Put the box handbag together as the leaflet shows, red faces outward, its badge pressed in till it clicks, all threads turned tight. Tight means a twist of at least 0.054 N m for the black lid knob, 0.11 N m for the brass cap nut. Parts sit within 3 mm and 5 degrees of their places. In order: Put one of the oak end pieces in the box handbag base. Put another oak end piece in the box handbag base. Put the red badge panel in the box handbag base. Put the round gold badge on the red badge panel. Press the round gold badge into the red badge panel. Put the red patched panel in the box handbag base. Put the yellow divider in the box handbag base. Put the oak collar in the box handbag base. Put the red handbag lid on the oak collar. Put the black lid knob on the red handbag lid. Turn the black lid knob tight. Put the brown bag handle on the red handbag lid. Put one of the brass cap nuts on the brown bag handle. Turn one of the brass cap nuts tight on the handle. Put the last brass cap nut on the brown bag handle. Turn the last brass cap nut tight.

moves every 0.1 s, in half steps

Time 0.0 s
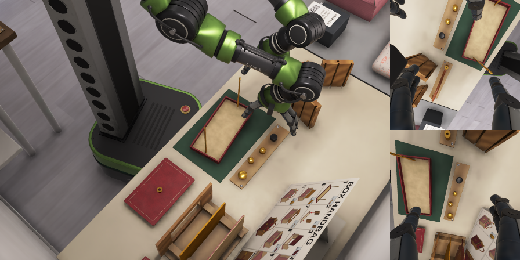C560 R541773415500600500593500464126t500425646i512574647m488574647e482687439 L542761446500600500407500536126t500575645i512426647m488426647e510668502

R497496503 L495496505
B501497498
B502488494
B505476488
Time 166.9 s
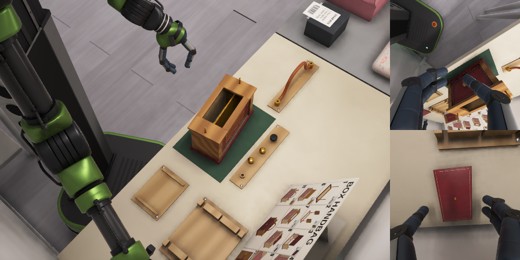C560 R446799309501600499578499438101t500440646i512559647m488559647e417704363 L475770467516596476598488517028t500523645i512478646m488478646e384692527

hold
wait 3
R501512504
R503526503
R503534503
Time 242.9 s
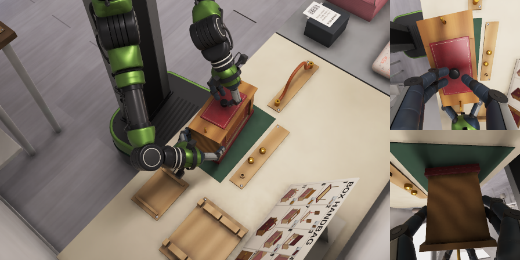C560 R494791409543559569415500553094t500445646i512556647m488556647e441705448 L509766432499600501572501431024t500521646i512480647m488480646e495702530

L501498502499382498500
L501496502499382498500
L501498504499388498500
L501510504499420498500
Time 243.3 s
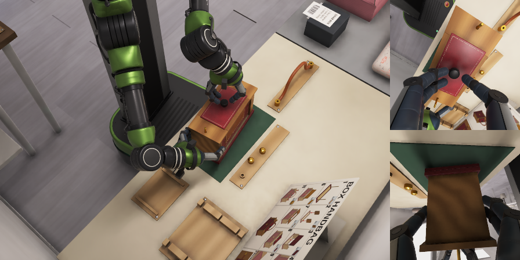C560 R494791409543559569415500553094t500445646i512556647m488556647e441705448 L509766432499600500599501489024t500521646i512480647m488480646e493697521

L499522502499456498500
L499526502
L499522502
L499512502
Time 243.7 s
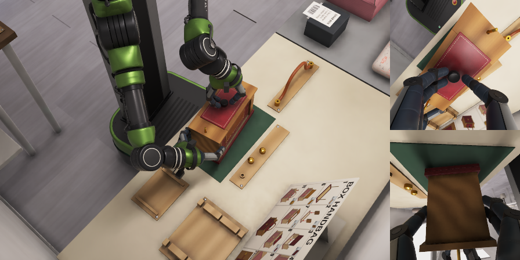C560 R494791409543559569415500553094t500445646i512556647m488556647e441705448 L509769432500600500600500501024t500521646i512480647m488480646e493694516

hold
L499502504500500500500
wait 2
L501498502
Lt500495500i500506500m500505500
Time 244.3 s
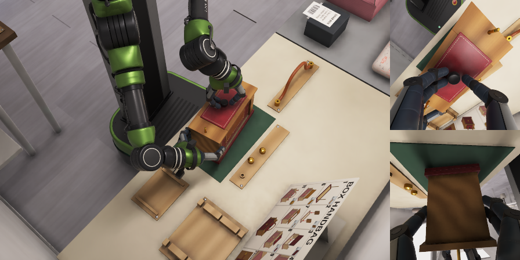C560 R494791409543559569415500553094t500445646i512556647m488556647e441705448 L509770432500600500600500501024t500521646i512480647m488480646e493694516

hold
Lt500495500i500506500
Lt500494500i500501500m500505500
Lt500498499i500503499m500501500
Lt500494497i500506497m500504498
Lt500491495i500510496m500507497
Lt500491496i500509497
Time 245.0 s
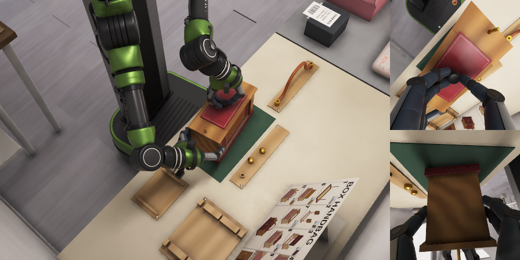C560 R494791409543559569415500553094t500445646i512556647m488556647e441705448 L509770432500600500600500501014t500516645i512484647m488485646e493694516

hold
hold
L499498502500536500500
L499498502500574500500
L499500502500602500500
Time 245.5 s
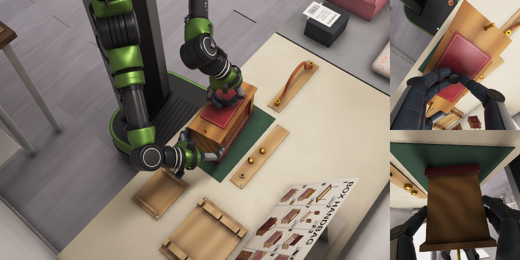C560 R494791409543559569415500553094t500445646i512556647m488556647e441705448 L509770431500600500599500485014t500515645i512484647m488485646e493696519

L499498502498612501500
L499498502498616501500t500491497i500509497m500507498
L501500502498618499500t500489496i500510496m500508497
L501500502498618499500t500488496i500511496m500509497
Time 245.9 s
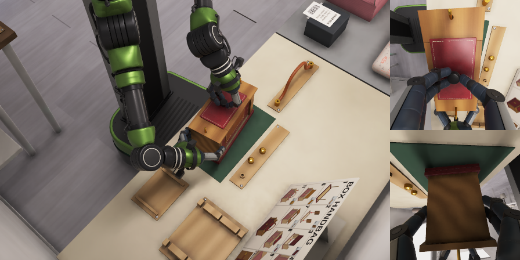C560 R494791409543559569415500553094t500445646i512556647m488556647e441705448 L509771431499600501570501429014t500516645i512485647m488485646e494701529

L501498502496610499500t500488495
L502498501496580499500
hold
L501498502498518501500
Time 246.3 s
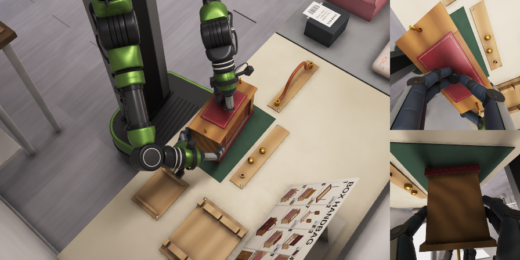C560 R494791409543559569415500553094t500445646i512556647m488556647e441705448 L509771431500600500528500404013t500515645i512485646m488485646e496703534

hold
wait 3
Lt500494498i500505498m500504498
Lt500499500i500501500m500501500
Lt500501500i500499500m500499500
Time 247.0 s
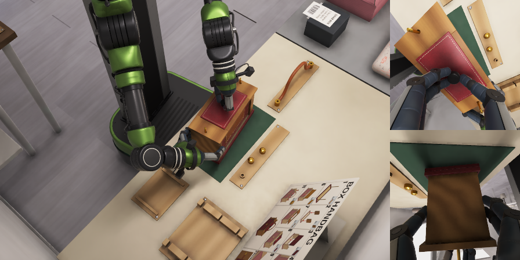C560 R494791409543559569415500553094t500445646i512556647m488556647e441705448 L509770431500600500526500403017t500517645i512483647m488484646e497703534

Lt500503500i500497500m500497500
Lt500503500i500497500m500496500
hold
Li500498500
Lt500502500
L499498502500496500500
L499498502500492500500m500499500
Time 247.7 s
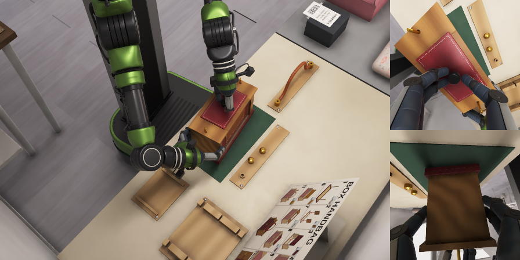C560 R494791409543559569415500553094t500445646i512556647m488556647e441705448 L509770431500600500525500403023t500520645i512480647m488480646e497703534

L499498502500468500500
L499498504500434500500
L499498504500400500500
L501498504500376500500
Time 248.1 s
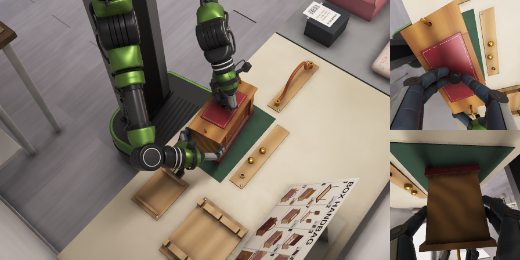C560 R494791409543559569415500553094t500445646i512556647m488556647e441705448 L509771432499600501546501411024t500521645i512480647m488480646e495702532

L502496501499362498500
Ri500492500m500491501 L502496501499354498500
L500496500499360496500
L502496501501400496500
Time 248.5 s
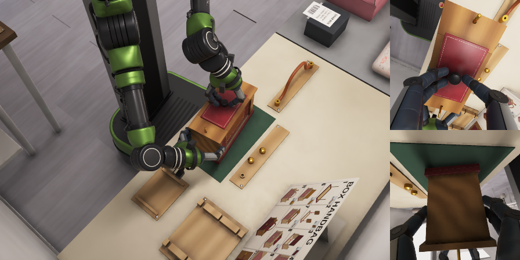C560 R494791409543559569415500553094t500445646i512556647m488556647e441705448 L509771432499600500597501478024t500521645i512480647m488480646e493697521

hold
Rt500510501m500492501
Rt500509501i500493501 L499496504500494500500
hold
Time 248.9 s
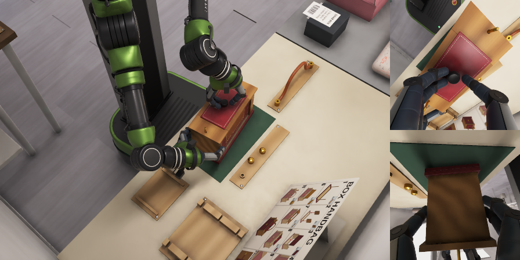C560 R494791409543559569415500553094t500445646i512556646m488556647e441705448 L509770432500600500600500501024t500521645i512480647m488480646e493694516

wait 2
Rt500510500i500492500
hold
Rm500491501
Rt500508501i500493501m500493501
Rt500506501i500495501m500494501
Rt500504501i500496501m500496501
Rm500496500
Rt500507500i500494500m500494500
Rt500511501i500491501m500491501 Lt500495500i500505500m500504500
Rt500512501m500490501
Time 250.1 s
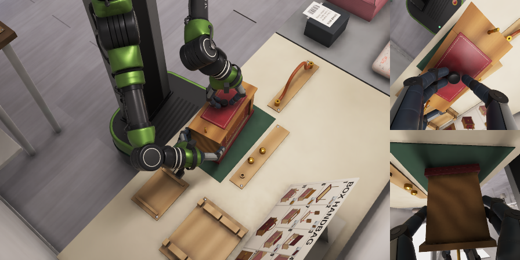C560 R494791409543559569415500553094t500444646i512556646m488556647e441705448 L509770432500600500600500501023t500520645i512481647m488480646e493694516

Rt500509501i500493501m500492501 Lt500495500i500506500m500505500
Rt500507501i500494501m500494501 Lt500495500i500506500m500505500
Lt500501500i500501500m500505500
Lt500496498i500504498m500503499
Rt500509500i500493500m500492500 Lt500490496i500508497m500506498
Rt500510501i500492501m500491501 Lt500488495i500509496m500507497
Rt500511501i500491501 Lt500491497i500507498m500505498
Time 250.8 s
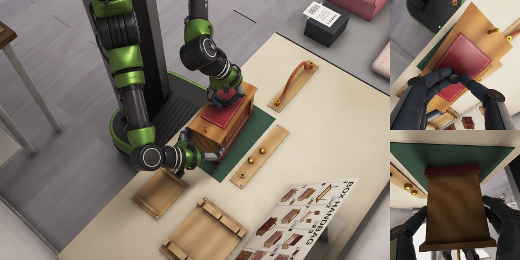C560 R494791409543559569415500553094t500445646i512556647m488556647e441705448 L509770432500600500600500501014t500516645i512485647m488485647e493694516

Rt500509501i500493501m500493501 Li500507497
Rt500508501
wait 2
L499500502500538500500
Rt500509501i500492501m500492501 L498502501500574500500
L498502501500602500500
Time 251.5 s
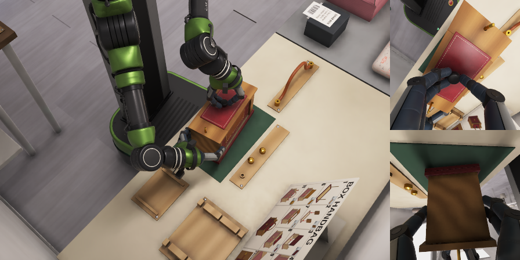C560 R494791409543559569415500553094t500445646i512556647m488556647e441705448 L509770432499600500599501485014t500516645i512485646m488485646e493696519

L499500502500612500500t500491496i500508497m500506497
Rt500510500 L499500502498616499500t500489496i500509497m500507497
Ri500492500 L501500502498618499500t500488495i500511496m500507497
Rm500491500 L501500504498620499500i500512496m500506498
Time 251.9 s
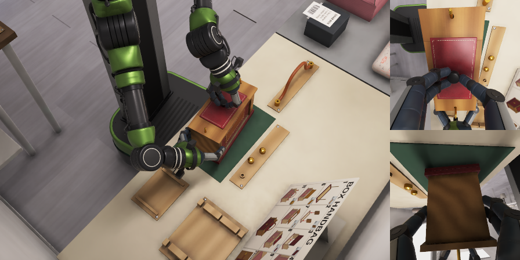C560 R494791409543559569415500553094t500445646i512556647m488556647e441705448 L508770431499600501571501429013t500515645i512484647m488487645e494701529

Rm500492501 L501500504498614499500
Rt500507501i500494501m500494501 L503500503496582499500t500489496i500513495m500503499
Rt500505501i500495501m500495501 Li500515495m500501500
Rt500504500i500497500m500496500
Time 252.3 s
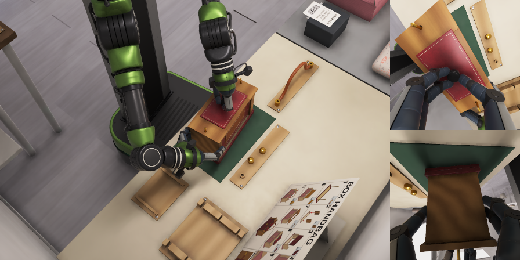C560 R494791409543559569415500553095t500444645i512556646m488556647e441705448 L508770431500600500528500404011t500514644i512482647m488491644e496703533

Ri500496500 Li500517494m500499500
Rt500507501i500494501m500495501
Ri500495501m500495501
Rt500503500i500498500m500498500
Rt500499500i500500499m500500499
Rt500498500i500501500m500501500
Rt500497500i500503500m500503500
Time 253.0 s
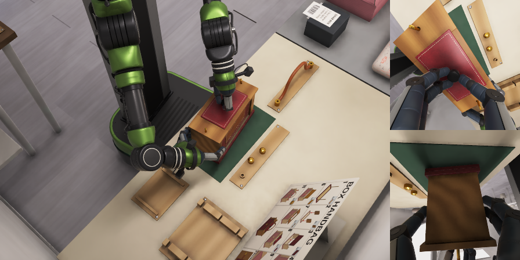C560 R494791409543559569415500553098t500442645i512558646m488558646e441705448 L508770431500600500526500403011t500514644i512482647m488490644e496703534

Rt500496500i500504500m500504500
Rt500492500i500507500m500508500
Rm500506500 Lm500499501
Rm500503500
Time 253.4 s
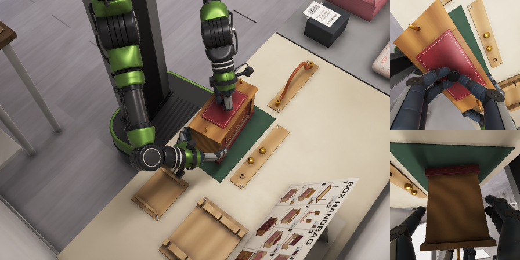C560 R494791409543559569415500553114t500434645i512565646m488565647e441705447 L508770431500600500526500403011t500514644i512482647m488490645e496703534

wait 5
R498498501
R497494497 Li500518493m500498501
R490486488
R486480481
